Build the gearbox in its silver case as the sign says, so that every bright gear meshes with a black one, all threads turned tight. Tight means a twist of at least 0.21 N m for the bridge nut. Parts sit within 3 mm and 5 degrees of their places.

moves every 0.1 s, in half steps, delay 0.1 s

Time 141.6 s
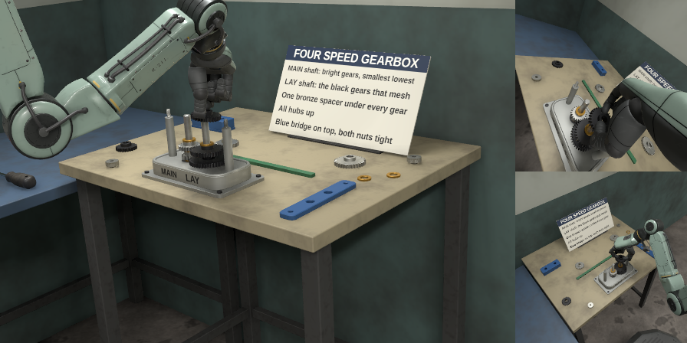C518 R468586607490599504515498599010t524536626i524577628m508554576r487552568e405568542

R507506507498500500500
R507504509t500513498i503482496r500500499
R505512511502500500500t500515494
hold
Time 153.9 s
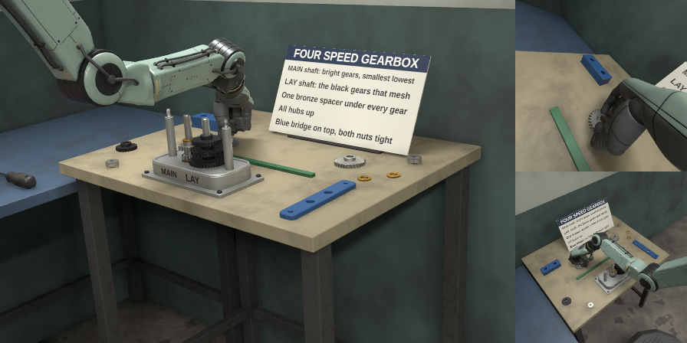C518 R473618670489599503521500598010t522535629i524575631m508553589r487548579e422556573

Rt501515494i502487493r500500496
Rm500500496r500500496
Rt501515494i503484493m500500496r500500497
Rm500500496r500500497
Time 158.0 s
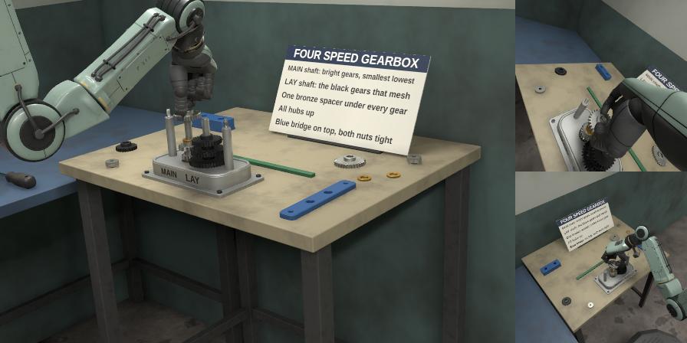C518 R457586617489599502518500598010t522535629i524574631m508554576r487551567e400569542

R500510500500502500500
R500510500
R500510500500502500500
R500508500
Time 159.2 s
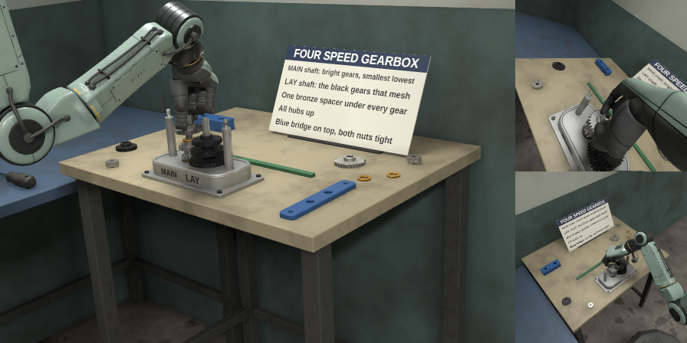C518 R457594617489599502522500598010t522535629i524574631m508554576r487551567e396570539

R500510500
R500510500
R500510498
hold
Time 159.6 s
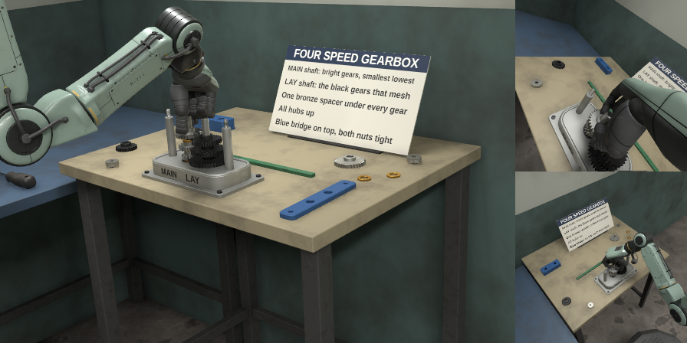C518 R457596617489599502523500597010t522535629i524574631m508554576r487551567e396570539

hold
hold
hold
R500500500t502511495i502490495
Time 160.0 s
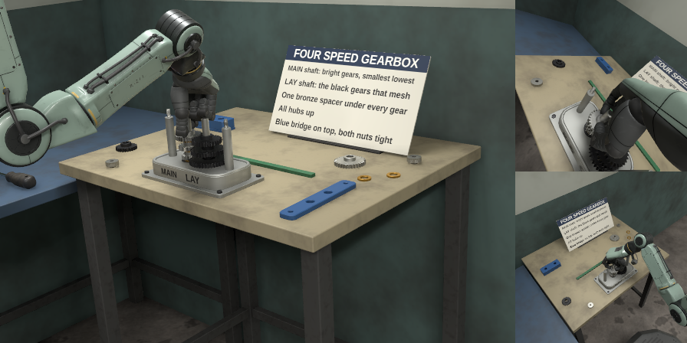C518 R457597617489599502523500597010t522535629i524574631m508554576r487551567e395570538

R500502500t500503499i500497499
R500500500t500499500i500501500
R500494500
R500480500t500498500i500501500
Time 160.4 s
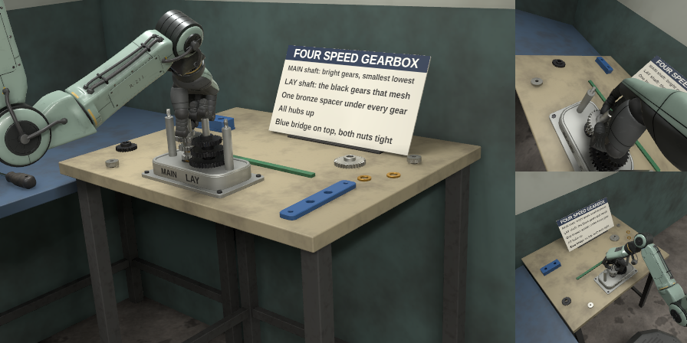C518 R457597617489599502523500597011t523535629i524575631m508554576r487551567e395570538

R500464500i500501500
R502444500t500496500i499505500m500499504r500498504
R510434497500502500500i499506499m500500507r500499506
R539444490500512500500m500500507r500499506
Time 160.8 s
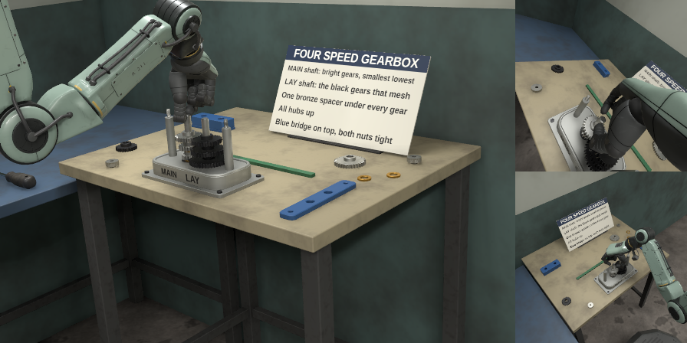C518 R458587617490599503523500597015t523531629i523578631m508553578r487550570e398570540

R570462481500524502500t500500499m500500507r500499507
R589476475500532502500m500499506r500499506
R597486473500534500500m500499505
R599492474500536500500r500500502
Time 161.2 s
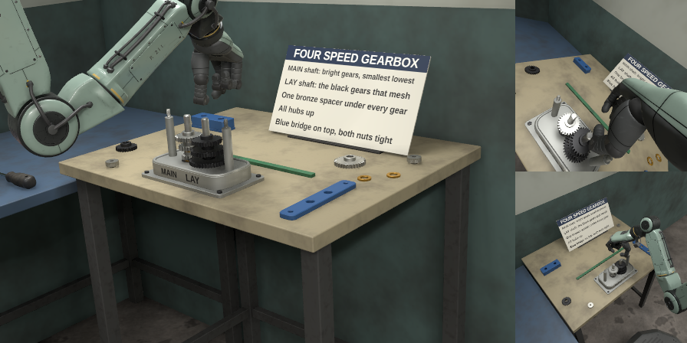C518 R474579612489599505541500591017t522531628i523581630m508552588r487549578e406568544

R599496472500536500500
R599504472500536498500
R599512472498536498500
R597524473498538498500
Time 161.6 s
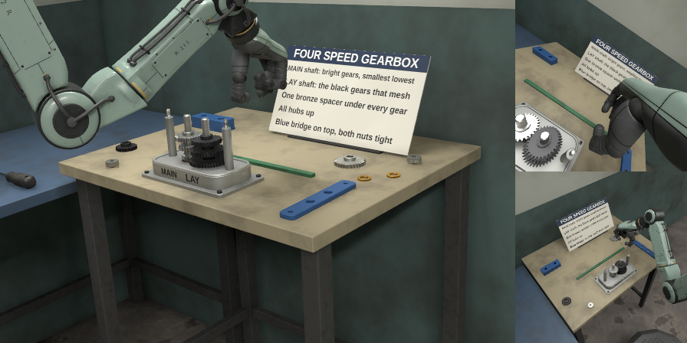C518 R496579606490599508564500576017t523531628i523581630m508552589r487549579e416566545

R595534473500538498500
R591546475500536498500
R587552476498536496500
R583558476498536496500
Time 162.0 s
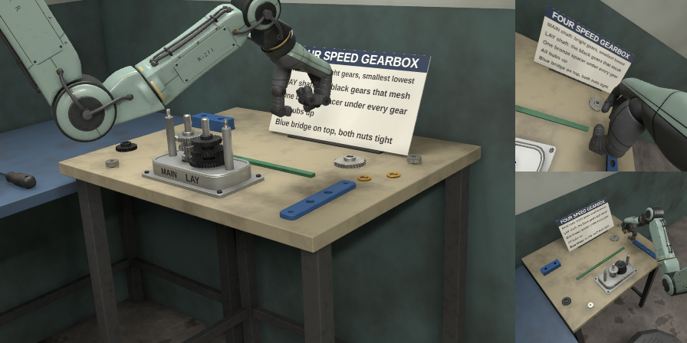C518 R517588600492599510583501556017t523531628i523581630m508552589r487549579e423563546

R581560478500536498500
R578562480500536498500
R574560481498534496500
R558554486498524496500
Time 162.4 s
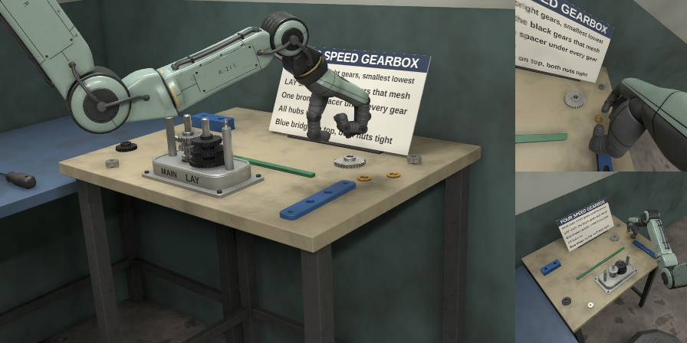C518 R535601595495599512595501531017t523531628i523581630m508552589r487549579e429560547

R541544490500514498500
R527538495500506498500
R518532498
R508520499
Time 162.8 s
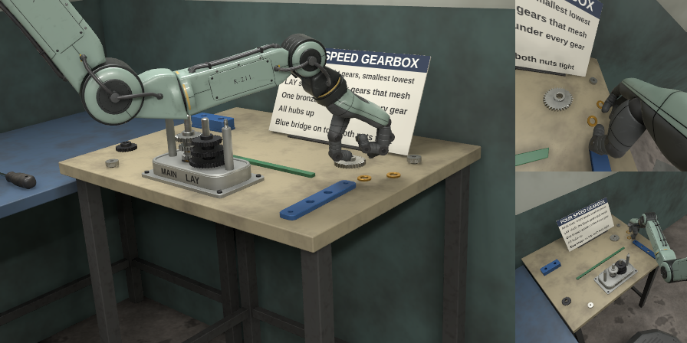C518 R543610593496599512598501522017t523531628i523581630m508552589r487549579e435557548

hold
hold
hold
hold
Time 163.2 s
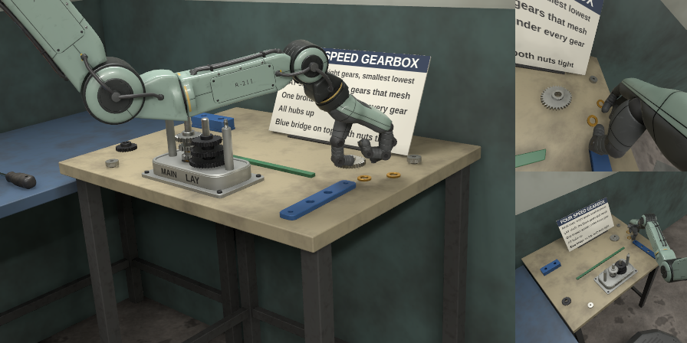C518 R544611592497599512598500522017t523531628i523581630m508552589r487549579e435557548

R503512508
R506524517
R506532517
R503534512
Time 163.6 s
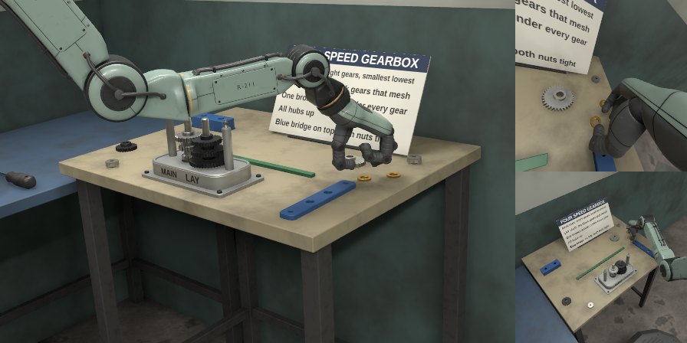C518 R545616595497599512597500522017t523531628i523581630m508552589r487549579e437556550

R501528506
R500518502
R500510500
hold
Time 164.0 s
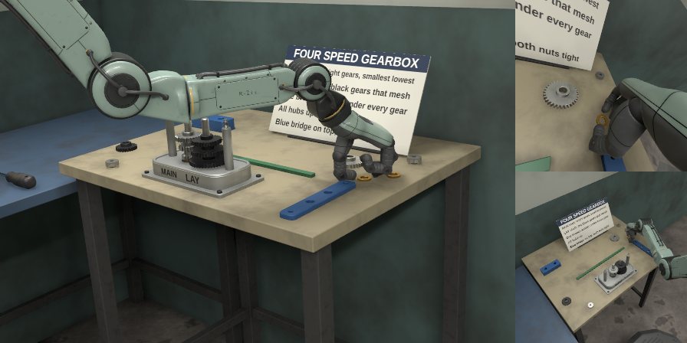C518 R545620596497599512597500522017t523531628i523581630m508552589r487549579e438555550

hold
Rt500501500i500499500
Rt500505500i501496500
hold
Ri501496500
Ri500496501
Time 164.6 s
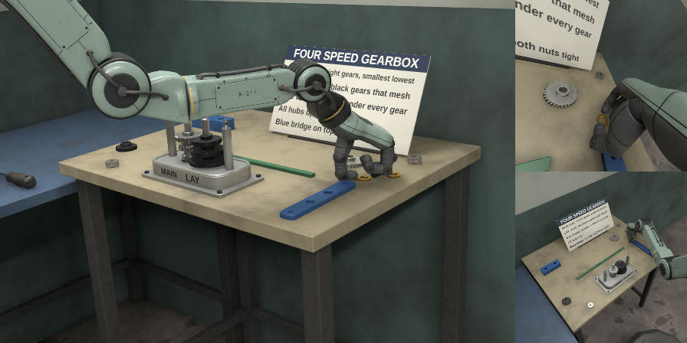C518 R545621596497599512597500522012t523534628i524578630m508552589r487549579e437556550

Ri500499501
Rt500499499i500499499
Rt500502499i500497498m500500497r500500497
Rt500502499m500500496
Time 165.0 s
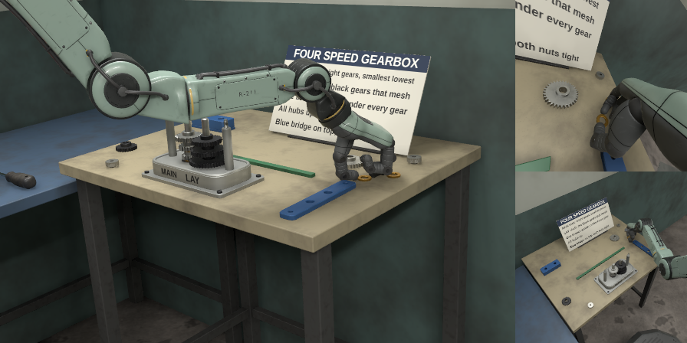C518 R545620596497599512597500522011t522535628i524576631m508552589r487549579e437556550

Rt500504499i500496499m500500496r500500496
Rm500500496r500500497
Rm500500496r500500497
Rm500500496r500500497
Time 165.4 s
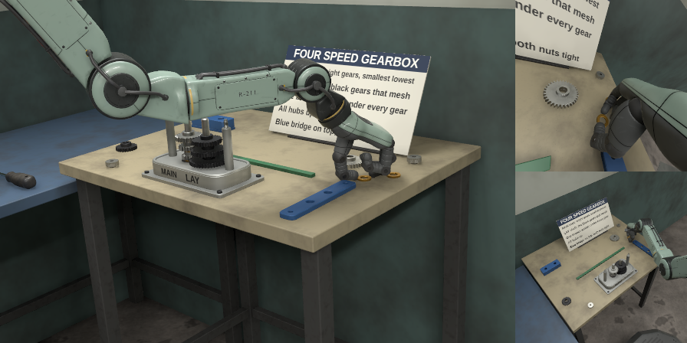C518 R545620596497599512597500522010t522535628i523576630m508552584r487549575e437556550

hold
R500500500i501495498m500500496r500501497
R500498500
R500494500m500501497r500501497
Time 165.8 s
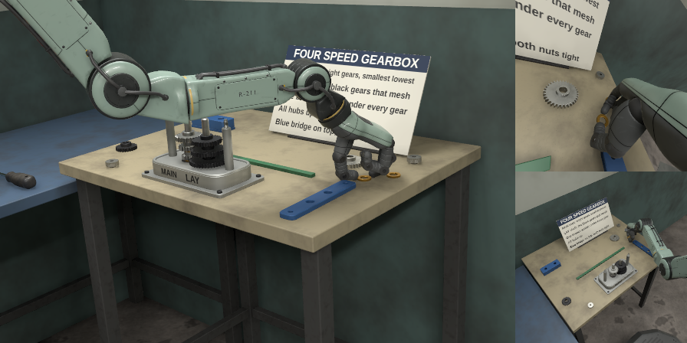C518 R545620596497599512597500522010t522535629i524576630m508552579r487550571e437556550

R500488500
R496474502m500501498r500501498
R486462503500496500500
R459452506500484500500
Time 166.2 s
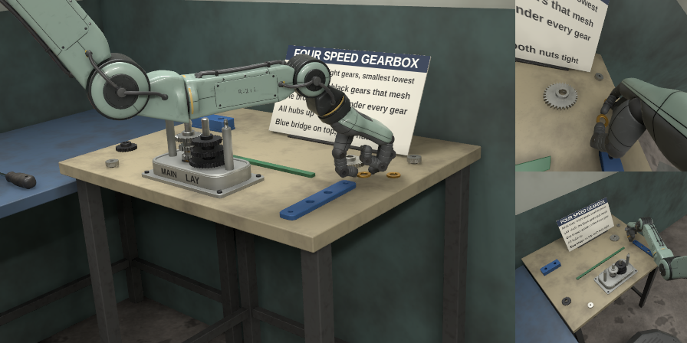C518 R545617596497599512598500522011t522535629i524576630m508553576r487551568e437556550

R433448509500472500500
R418448512502464502500
R412450513502462502500
R412450511500462502500
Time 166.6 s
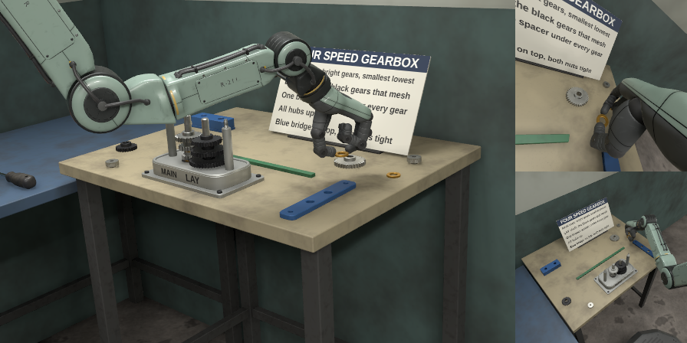C518 R532606598496599511592499540011t522535629i524576630m508554575r487551568e428561547

R412450513500460504500
R412450513502460504500
R412450513502462504500
R410450513502462504500
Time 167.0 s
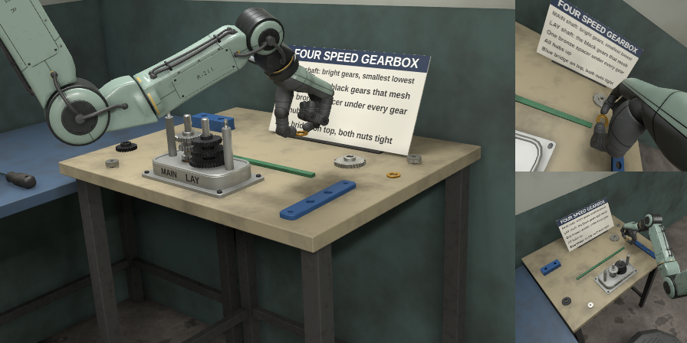C518 R512595601493599510576499565011t522535629i524576630m508554575r487551568e419565544

R412448513502460504500
R412450513500460504500
R412452513500460504500
R408462515502462504500
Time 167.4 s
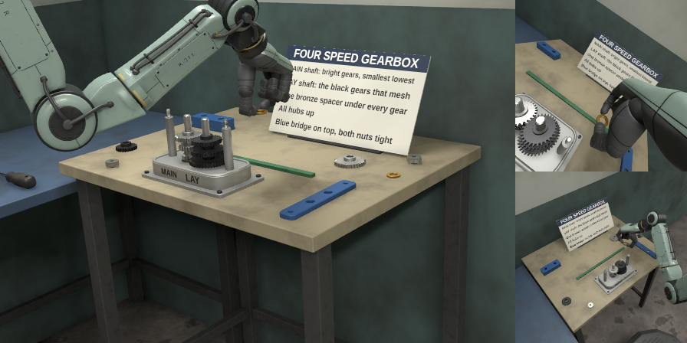C518 R490582604489599507551500586011t522535629i524576630m508554575r487551568e414566544

R406476515502462504500
R414498512500466504500
R431516511500474502500
R459530506502484502500
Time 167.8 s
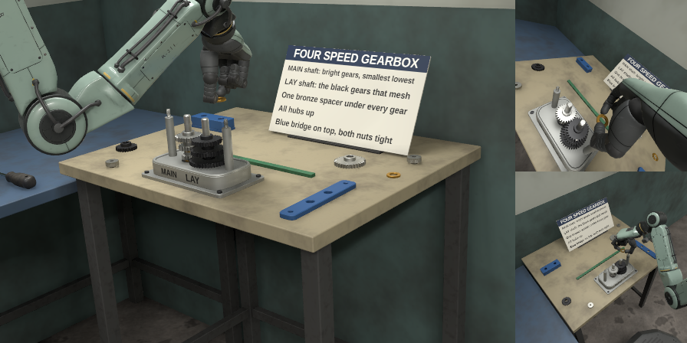C518 R473578606487599504530500596011t522535629i524576630m508554575r487551568e410567543

R486532503
R500520500
R502508500500500502500
hold
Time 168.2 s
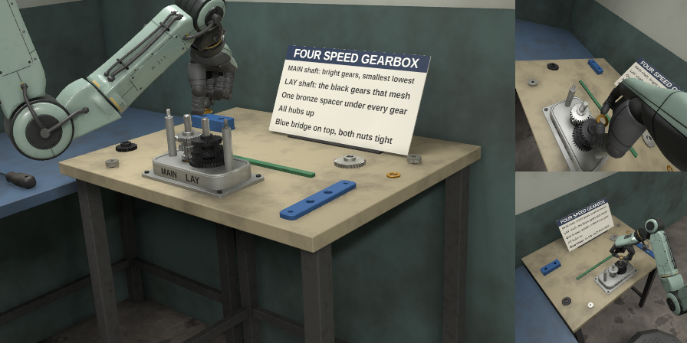C518 R467584607486599504523499597011t522535629i524576630m508554575r487551568e405569541

hold
R498508500
R498516500
R500520500
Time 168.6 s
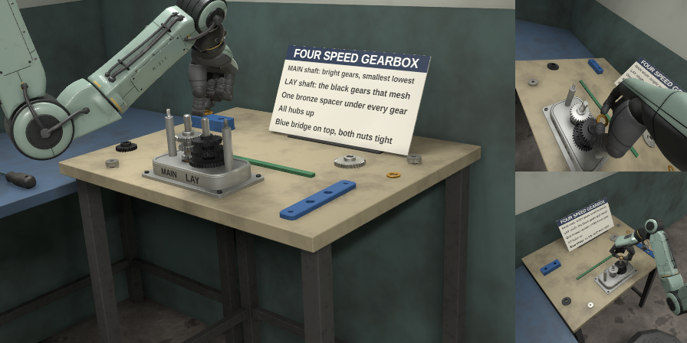C518 R467585607486599504523500597011t522535629i524576630m508554575r487551568e405569541

R500520500
R500526500
R500534500
R500530500
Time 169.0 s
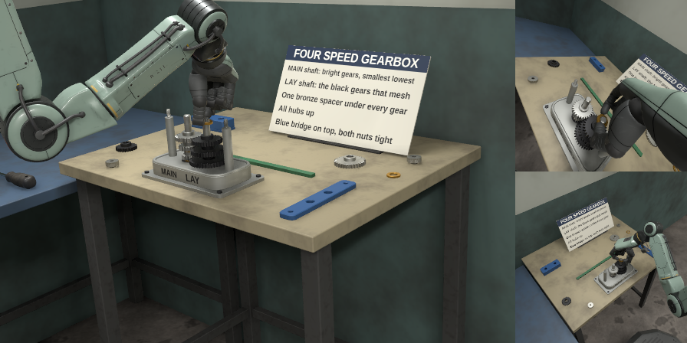C518 R467590607486599504523500597011t522535629i524576630m508554575r487551568e403569540

R500522500
R500512500
hold
hold
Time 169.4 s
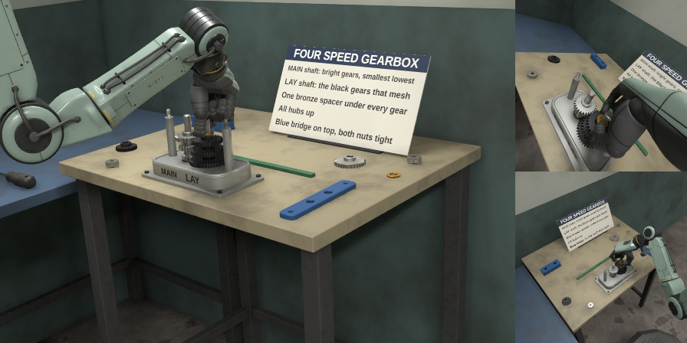C518 R467595607486599504523500597011t522535629i524576630m508554575r487551568e401569539

R500500500t500503499i500497499r500501500
Rt500501500i500499500r500501500
Rt500499500i500501500r500499500
R500496500r500499500
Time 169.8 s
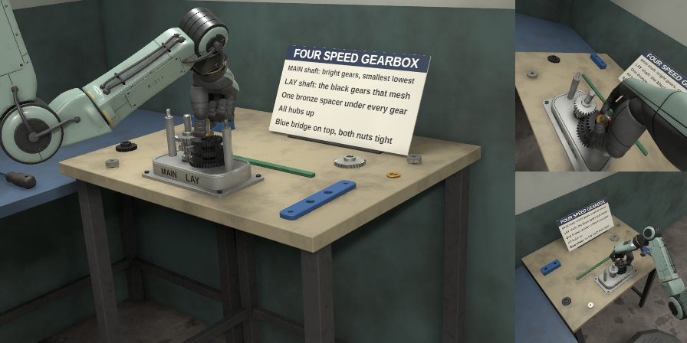C518 R467595607486599504523500597011t522535629i524576631m508554575r487552568e401569539

R500480500t500498500i500502500
R502462500t500496500i499505500m500499506r500499505
R508446499t500497500m500498509r500498507
R520436496500502500500m500498509r500498508
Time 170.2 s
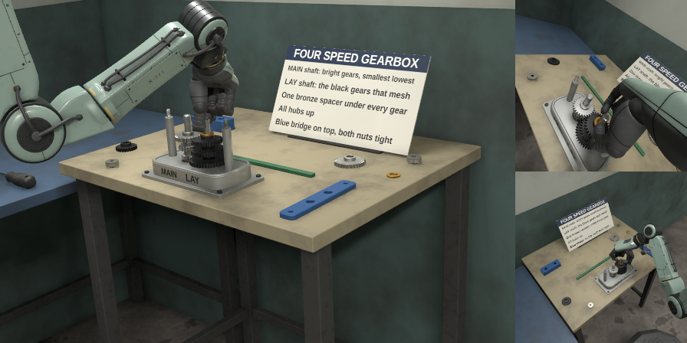C518 R467591607486599504523500597014t522532629i523578631m508553577r487550569e402569540

R551450493500512500500m500500507r500499506
R582472488498520500500m500501505r500500504
R598484486498522500500r500500503
R604488486500524500500
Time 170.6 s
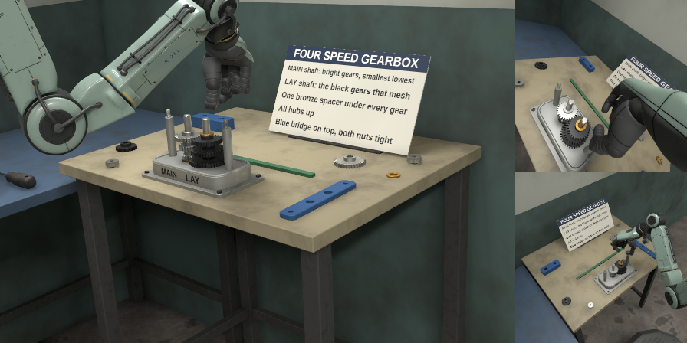C518 R478580605487599505531500595017t522531629i523581630m508552588r487548578e412567543

R604492484500524498500
R604494484500524498500m500500501
R604502484498524498500
R602512484498526498500
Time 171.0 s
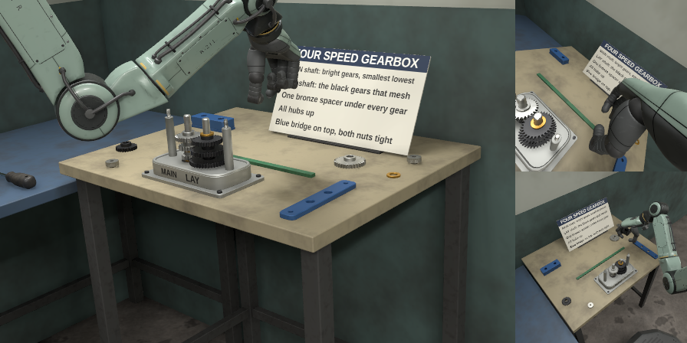C518 R501578602487599507547500588017t522531629i523581630m508552589r487548580e426562545

R600524486498526496500
R598534486500524496500
R594544487500524496500
R592552487498526496500
